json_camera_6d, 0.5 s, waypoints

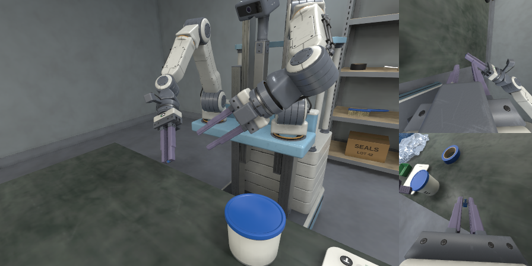R -85 67 565, 8 89 -46, -82 32 47, 13. L 18 11 480, -71 48 51, -56 -83 0, 30. Camera 363, -5 -93 -36
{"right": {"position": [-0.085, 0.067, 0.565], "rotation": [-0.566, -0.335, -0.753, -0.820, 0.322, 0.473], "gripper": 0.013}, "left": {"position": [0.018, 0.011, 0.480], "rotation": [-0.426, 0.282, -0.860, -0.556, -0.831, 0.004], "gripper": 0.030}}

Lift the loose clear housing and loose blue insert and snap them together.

{"right": {"position": [-0.079, 0.129, 0.588], "rotation": [-0.216, -0.191, -0.958, -0.976, 0.002, 0.219], "gripper": 0.000}, "left": {"position": [0.064, 0.021, 0.457], "rotation": [-0.332, 0.193, -0.923, -0.751, -0.646, 0.135], "gripper": 0.030}}
